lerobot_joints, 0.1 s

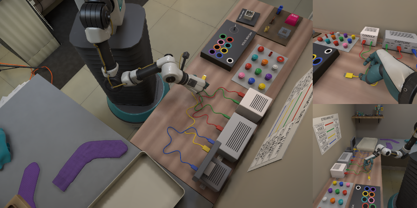R joints 1 20 121 17 -67 54, 489 -262 69, 31 48 -82, 85 -52 2, 17, tips 15 24 125, 16 69 125, 6 44 74, -10 40 66, -21 39 60. Torso joints 309. Base. Camera 397 -821 1012, -12 40 -91, 99 10 -9
{"j1.pos": 1.1, "j2.pos": 19.6, "j3.pos": 120.9, "j4.pos": 17.2, "j5.pos": -66.7, "j6.pos": 54.0, "grip.pos": 18, "thumb_x.pos": 15.2, "thumb_y.pos": 24.1, "thumb_z.pos": 124.6, "index_x.pos": 15.6, "index_y.pos": 69.2, "index_z.pos": 125.0, "middle_x.pos": 6.2, "middle_y.pos": 43.8, "middle_z.pos": 73.9, "ring_x.pos": -9.9, "ring_y.pos": 40.1, "ring_z.pos": 66.0, "little_x.pos": -21.2, "little_y.pos": 38.9, "little_z.pos": 59.8, "t1.pos": 308.6, "forward.pos": 0.0, "left.pos": 0.0, "turn_left.pos": 0.0}

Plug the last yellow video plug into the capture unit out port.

{"j1.pos": 1.9, "j2.pos": 18.3, "j3.pos": 119.4, "j4.pos": 22.4, "j5.pos": -66.2, "j6.pos": 46.1, "grip.pos": 18, "thumb_x.pos": 15.3, "thumb_y.pos": 24.2, "thumb_z.pos": 124.2, "index_x.pos": 15.4, "index_y.pos": 69.5, "index_z.pos": 125.1, "middle_x.pos": 6.1, "middle_y.pos": 43.7, "middle_z.pos": 74.5, "ring_x.pos": -10.3, "ring_y.pos": 40.2, "ring_z.pos": 66.1, "little_x.pos": -21.4, "little_y.pos": 38.8, "little_z.pos": 59.7, "t1.pos": 308.6, "forward.pos": 0.2, "left.pos": -0.1, "turn_left.pos": 0.0}
